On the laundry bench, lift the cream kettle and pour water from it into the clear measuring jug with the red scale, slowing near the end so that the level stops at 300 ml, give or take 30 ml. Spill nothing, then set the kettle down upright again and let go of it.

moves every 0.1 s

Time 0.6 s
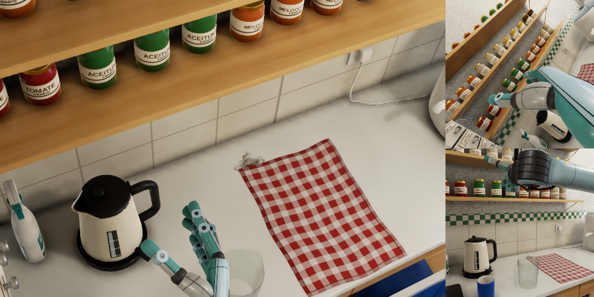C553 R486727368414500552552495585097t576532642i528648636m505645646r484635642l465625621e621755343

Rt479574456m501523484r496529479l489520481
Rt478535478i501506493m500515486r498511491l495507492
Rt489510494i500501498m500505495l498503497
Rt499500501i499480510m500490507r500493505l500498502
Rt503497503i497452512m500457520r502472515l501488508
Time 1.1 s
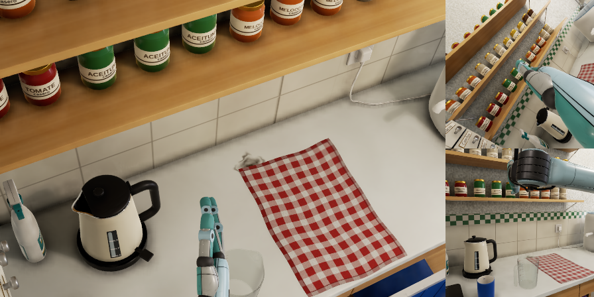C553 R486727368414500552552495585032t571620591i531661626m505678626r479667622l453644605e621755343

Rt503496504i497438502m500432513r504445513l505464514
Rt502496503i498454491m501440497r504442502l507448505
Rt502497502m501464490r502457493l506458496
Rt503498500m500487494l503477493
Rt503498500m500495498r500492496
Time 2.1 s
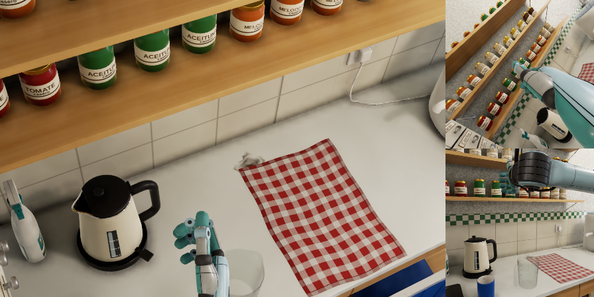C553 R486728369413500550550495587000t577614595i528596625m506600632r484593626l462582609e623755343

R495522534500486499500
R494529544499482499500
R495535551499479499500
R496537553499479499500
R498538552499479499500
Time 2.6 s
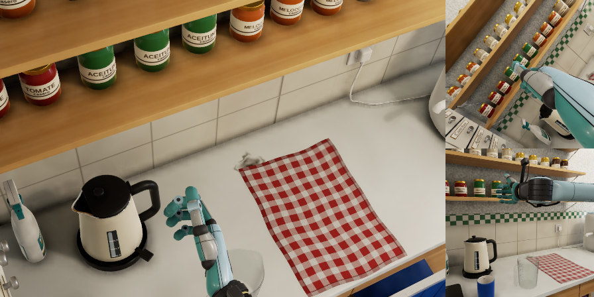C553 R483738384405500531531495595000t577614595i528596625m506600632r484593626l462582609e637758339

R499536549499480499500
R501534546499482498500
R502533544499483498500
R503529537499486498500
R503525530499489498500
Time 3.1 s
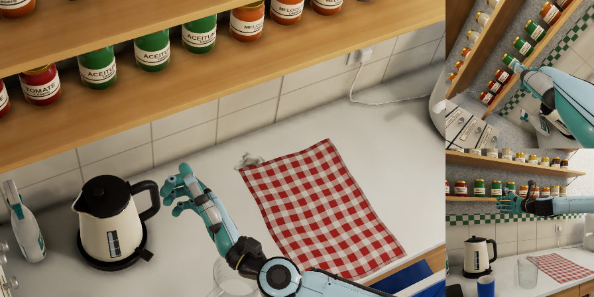C553 R482752403400501501501496600000t577614595i528596625m506600632r484593626l462582609e639761327

R503519522499492499500
R503516519499494499500
R503515518499495499500
R503515518499495499500
R502515517500495499500
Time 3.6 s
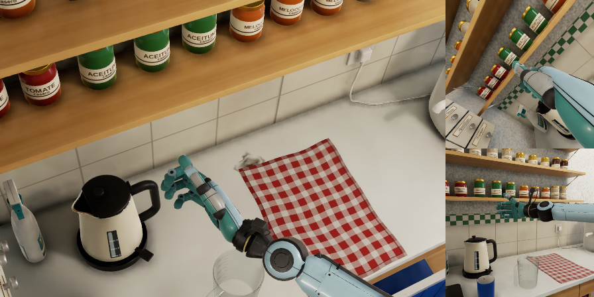C553 R483758409400502492492497600000t577614595i528596625m506600632r484593626l462582609e633777325

R502514517500495499500
R502514517500495500500
R503520525500492500500e476540506
R505530537499487499500e467535512
R508539549499482499500e460521520
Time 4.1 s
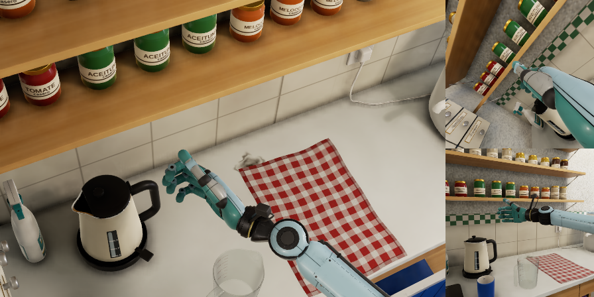C553 R485765417402503483483498598000t577614595i528596625m506600632r484593626l462582609e624793327

R511544556500479500500e457504531
R513546560500479501500e457499543
R512549561500479502500
R510551560499480501500
R506554557499481501500
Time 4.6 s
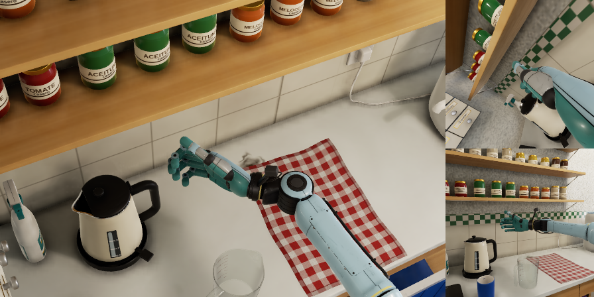C553 R490786440412504453453499588000t577614595i528596625m506600632r484593626l462582609e608795345

R502554553499483501500
R496556549499485500500
R490558545499487500500
R484559541499488500500e471519564
R480558536499490500500e472518559
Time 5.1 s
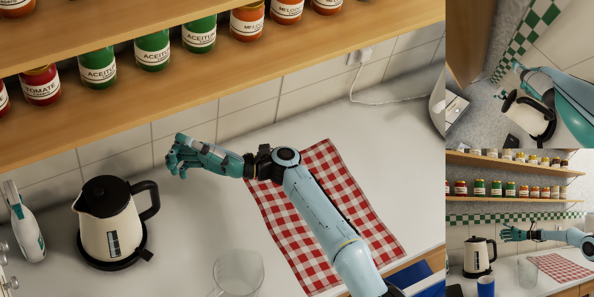C553 R490806457422504437437500578000t577614595i528596625m506600632r484593626l462582609e596801373

R479552530500493500500e475518550
R480545523500495500500
R483534516500497500500
R487524510500498500500
R492514506
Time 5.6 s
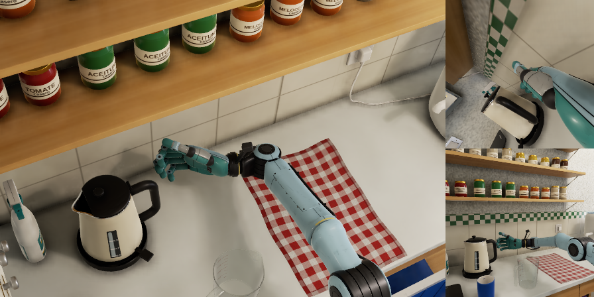C553 R482824468429504430430500571000t577614595i528596625m506600632r484593626l462582609e588808389

hold
hold
hold
R499500499
R496500495
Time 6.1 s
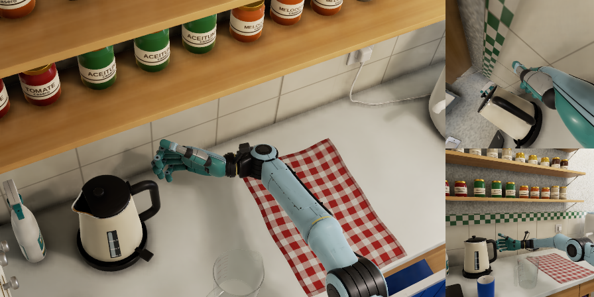C553 R481827469429504429429500571000t577614595i528596625m506600632r484593626l462582609e588809391

R492500490
R484500481
R476501473
R471502467
R471502464
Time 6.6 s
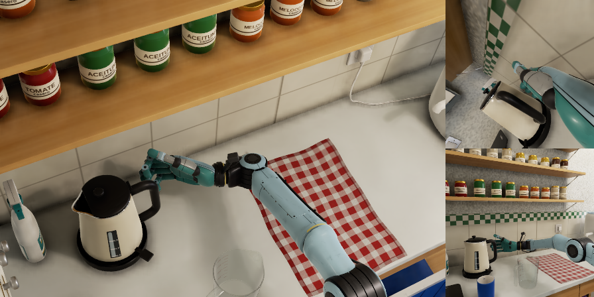C553 R474827461429504429429500571000t577614595i528596625m506600632r484593626l462582609e586808386

R477501465
R484501468
R495500473
R503501478e507488484
R507500484e507488488
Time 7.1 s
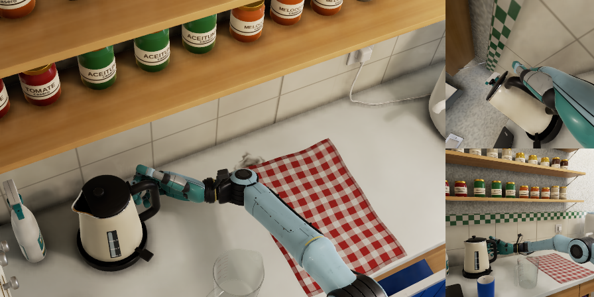C553 R468828449429504430430500571000t577614595i528596625m506600632r484593626l462582609e587805379

R507499489
hold
R502501497
hold
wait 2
Ri499488494m500487494r501488494l502491495
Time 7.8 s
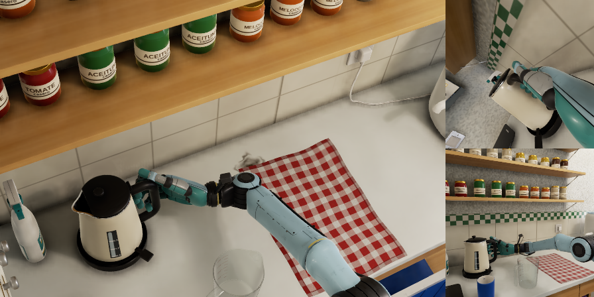C553 R469828446429504430429500571000t577614594i528596625m506600632r484593626l462582609e588803376

Ri499484491m500483491r501484491l502488492
Ri499485491m500483490r501485490l502488492
Ri500487490m500486489r501487489l499504502
Ri500489489m500488488r501489488
Ri500490488m500489487r500490488
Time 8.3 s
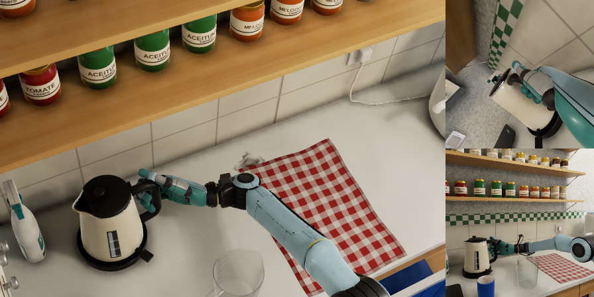C553 R469828446429503429429500571000t577614594i527573610m506575616r486570610l463576606e588803376

Ri500493488m500491487r500492487
Ri500493488m500492486r500493487
Ri500501501m500492486r500493487
Rm500492486r500493486
Ri500500499m500498496r501500500l501496497
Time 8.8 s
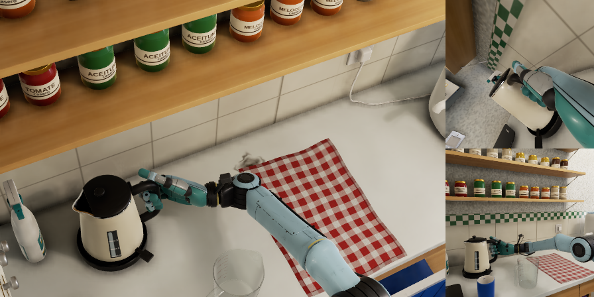C553 R469828446429504429429500571000t577614594i527566600m506563596r485559591l463578606e588803376

Ri500499499r500500499
Ri500499498m500500499r500500499l501496497
Ri500498497m500500498r499500498l500496497
Rm500500497r500499498l500496497
Ri500498496m500500497r500499497l500496497
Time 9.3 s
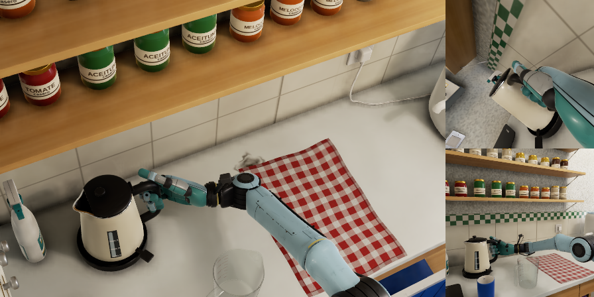C553 R469828446429503429429500571000t577614594i527565598m506560591r486558589l463572602e588803376

R501499501499500500500i500498496l501496497
R500499501499500501500m500499496r500499497
R499497501497500503500i500498496r500499497
R496495501496500506500m500499496l500498499
R494493502494500509500i500498496m500500496r500499497l500498499
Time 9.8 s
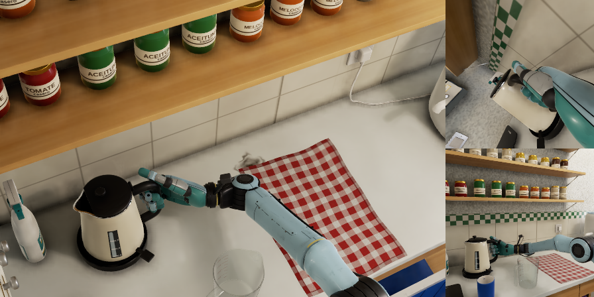C553 R469827446429499429429499571000t577614594i526562595m506558587r486557586l464568599e587804377

R493491502493500511500m500500496r500500497l500498499
R493489501492500511500i500499496m500500496r500500497
R494487501492500511500t495502500i500499496m500500496r500500497l500498499
R496483500493500510500t494503500r500500497e494497504
R498479500495500508500t494503499i500499496m500500497r500500497l500498499e495491503
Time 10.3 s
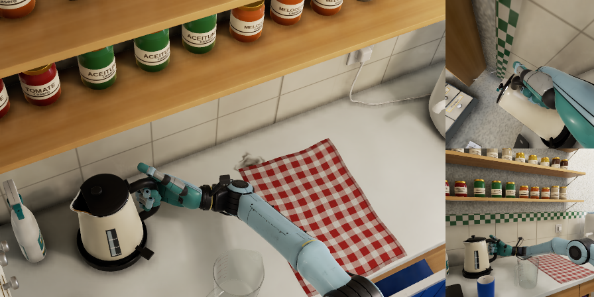C553 R466823447430483430430495571000t575615594i526559591m506556582r486556582l464566598e585807379

R499473500497500506500t495502499m500500497r500500497l500499499
R500467500498500505500i500499496m500500497l500499499
R501465499t496501499m500500496r500500497l501499499
R500469499t496501499i500499496l501499499
R500478499r500500497l500499499
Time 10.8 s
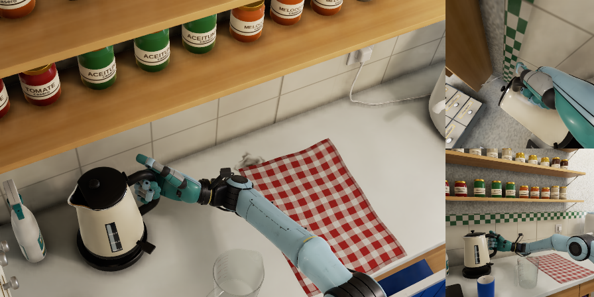C553 R466812448431477431430494571000t566618593i526558590m506555580r486553578l465564596e585802378

R500486499500500503500i500499496m500500496l500499499
R500493499500500504500r499500497l500499499
Ri500499496l500499499
Rm500500496r500500497l500499499
Ri500499496l500499499
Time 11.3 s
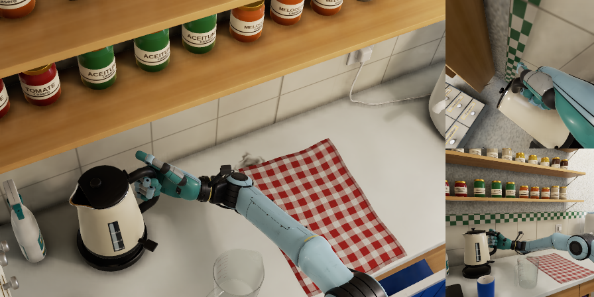C553 R466810447432476431430493571000t565619592i526556589m506553578r485552576l465563595e585801378

Rr500500497l500499499
Ri500499496m500501496l500499499
R501496500499500503500r500500497l500499499
Rm500501496l500499498
Ri500499496r500500497
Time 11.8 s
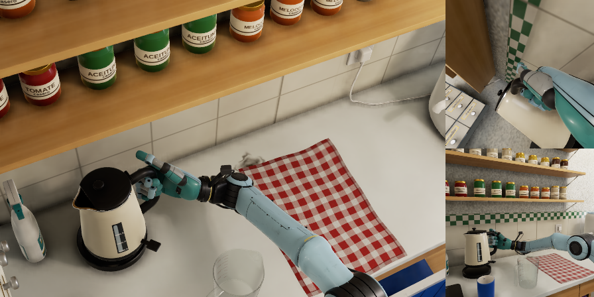C553 R466809448432476431430493571000t565619592i526554587m506552575r486550574l465561593e585801378

Rm500501496l500499498
Rr500501497
Ri500499496m500501496r500501497l501499498
hold
R501497499r500501497
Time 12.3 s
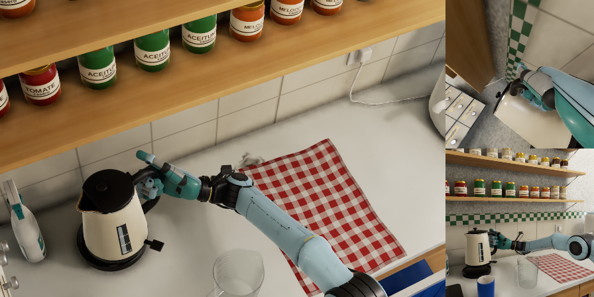C553 R466809448432476431430493571000t565619592i526553585m506551574r486549572l465560590e585801378

R504497500i500500496m500501496l500499498
R509496502
R519495505500499502500i500500496r499501497
R529495508501499501500i500500496l500499498
R541494512502498501500m500501496
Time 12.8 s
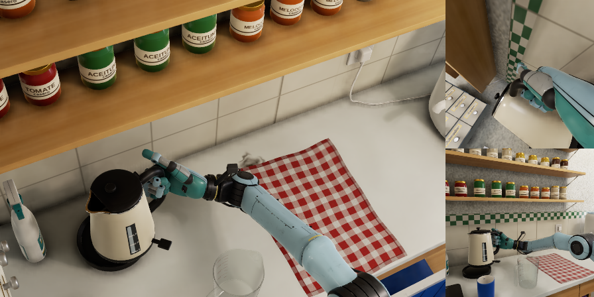C553 R471809449432476431430492571000t565619592i526551583m506550572r486548571l465559588e587801378

R551493515502498500500i500500496r500501497
R559491517504497500500l500499498
R563490518505496500500i500500496r500501497
R565489519508494499500m500501496r500501497
R565487519510493498500i500500496l500499498e517499513
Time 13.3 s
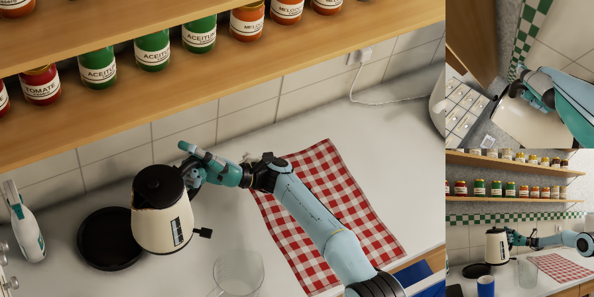C553 R494807454434483427428490568000t565619592i526550581m506549570r486547569l465557585e595798378

R565486518512491497500r500501497e515500517
R564484516514490496500i500500496m500501497r500501497e514500519
R561485513516489495500m500501497l500499498
R558486509518488495500m500501497r500501497
R554486502519488494500i500500496m500502496
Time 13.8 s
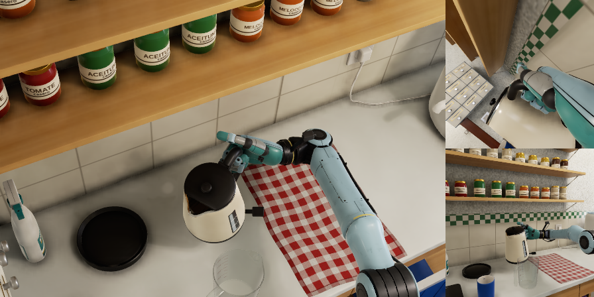C553 R520803459443503418419484556000t565619592i526549579m506548568r486546567l465556582e601797384

R549488497519488494500r500501497l500500498
R540488491520490493500
R531490487520491493500i500500496m500502497r500502497
R521490483521493494500m500502497l500500498
R513491482520495494500r500502497
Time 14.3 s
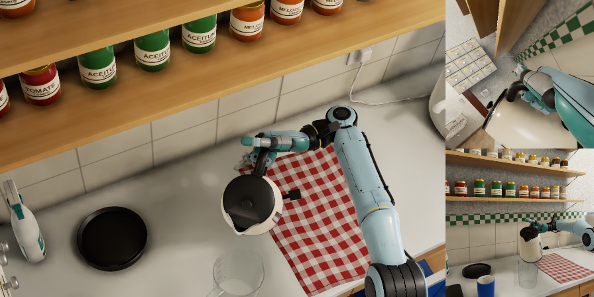C553 R535800455455531416411480540000t565619592i526547577m506547566r486545565l465556580e604795384

R506492483518497495500i500500496
R502492485516498496500r500502497l500500499
R499494489512499497500
R499494492509499498500i500500496r499502497l500500499
hold
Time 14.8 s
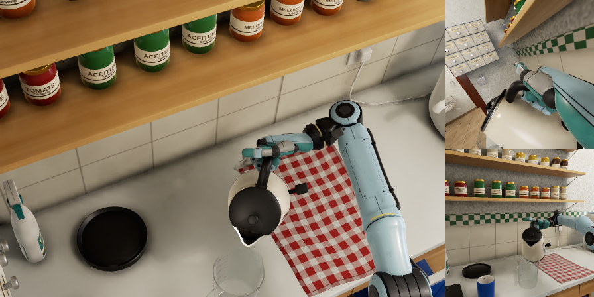C553 R537800449459549423409478534000t565619592i526546575m506547565r486545563l465556579e605792378

R500496498504500499500l500500499
Rr500502497
R501497500502500498500i500501496
R501497501502500498500l500500499
hold
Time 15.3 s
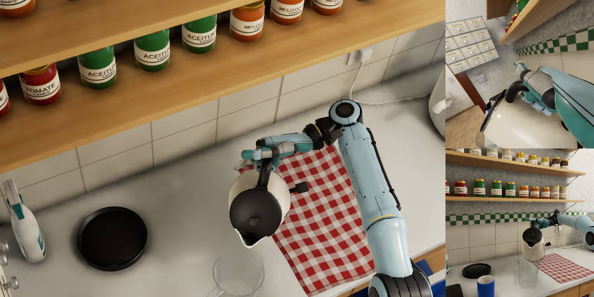C553 R536799449460552424408478533000t565619592i526546574m506546564r486545562l465556578e605792378

Rr500501497
R501497500502500499500
Rl500500499
hold
R500498498504501499500
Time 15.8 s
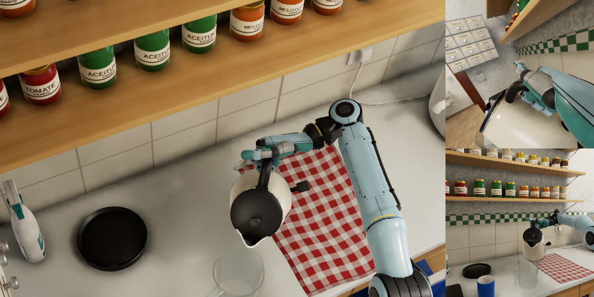C553 R536799449461553425408478533000t565619592i526546574m506546564r486544561l465555578e605792378

R498499494509502497500
R496498489514503496500i500501496e503500478
R496496487517504496500
R496495487519504496500l500500498
R496494486519504495500r500502497
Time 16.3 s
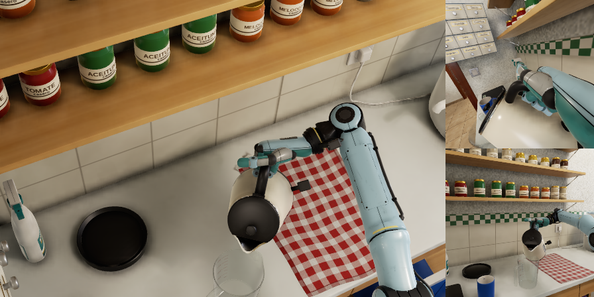C553 R535800445460565435409477533000t565619592i526545573m506546564r486544561l465555578e605791370

R495494485519504495500
R495493485519504495500
R495491485519504495500
R496487484520502495500
R496484482520501495500
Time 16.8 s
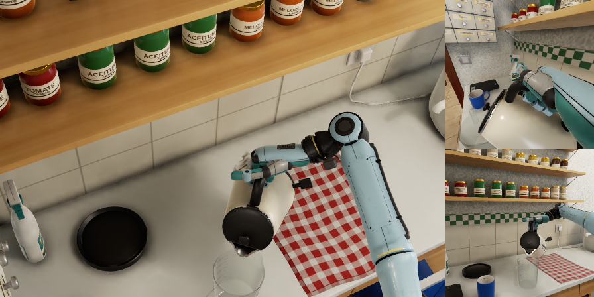C553 R532799440462580454409476532000t565619592i526545573m506546564r486544560l465555577e607790358

R497483482520501495500
R498484485517501495500
R499488490
Rt501500500
R501495499505500498500t504499501l500500498
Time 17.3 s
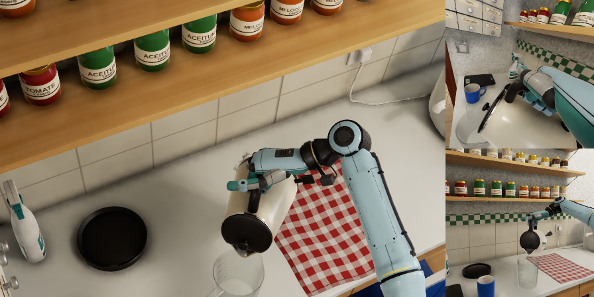C553 R531796435466589469408475529000t565619592i526545572m506546563r486544560l465555577e608789349

Rt508497502
R501495500t510496502
hold
Rt504498501
R501496500504499499500
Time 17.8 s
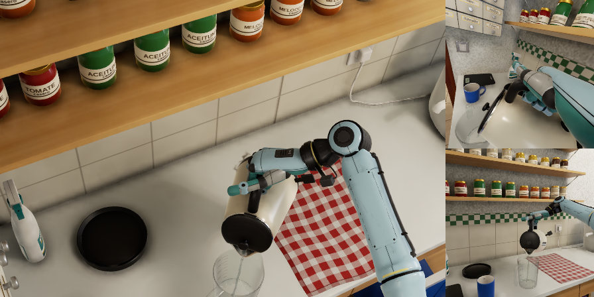C553 R531796435467589470407475529000t577614595i526545572m506546563r486544560l465555577e608789349

R500494496505498498500
R499492491507497498500
R498489487509495498500
R498489486509495498500
R499490489508496498500
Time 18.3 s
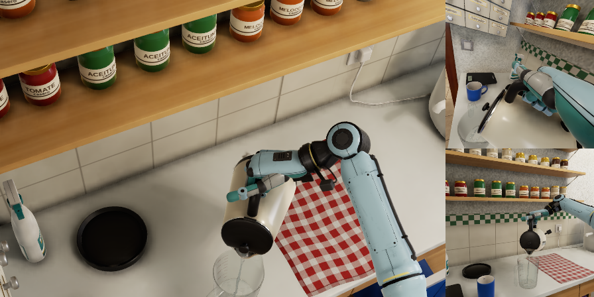C553 R530795433468591473406475524000t577614595i526545572m506546563r486544560l465555577e609789347

hold
R500495498504499499500l500500498
hold
hold
hold
